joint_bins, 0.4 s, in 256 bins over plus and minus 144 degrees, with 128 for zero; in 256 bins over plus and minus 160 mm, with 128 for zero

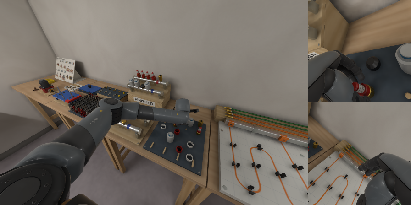R joints 75 138 -42 134 121 -68 27, 402 -365 403, -1 0 -100, 100 0 -1, 96, tips 17 -13 122, 29 106 123, 6 107 125, -18 107 121. L joints 73 38 -82 86 50 -79 100, 667 82 42, -9 -5 -99, -86 -50 11, 33, tips 17 -22 123, 26 -71 125, 6 -72 125, -13 -40 67. Torso joints 666. Base. Head 22 36. Camera 132 33 578, 75 30 -58, 37 -93 0

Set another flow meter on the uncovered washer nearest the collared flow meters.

128 128 128 128 128 128 128 255 128 128 128 128 128 128 128 128 128 128 128 128 128 128 128 128 128 128 128 71 128 125 128 128 132 128 128 131 128 128 128 128 128 128 128 128 128 128
